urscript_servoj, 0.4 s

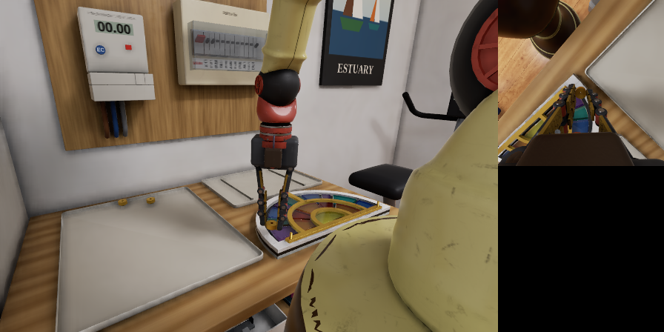R joints 31 0 46 113 1 21 -149, 362 -194 84, 1 0 -100, 89 46 1, 23. Torso joints 292. Base. Camera 92 251 361, 57 -76 -30, -80 -60 0
servoj([0.5362, 0.0061, 0.7969, 1.9682, 0.0244, 0.3618, -2.6026])
rq_move(210)
set_torso([0.292])
set_base([0.000, 0.000, 0.0000])

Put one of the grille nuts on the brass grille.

servoj([0.6305, -0.0181, 0.8052, 2.0059, -0.0191, 0.3455, -2.8644])
rq_move(226)
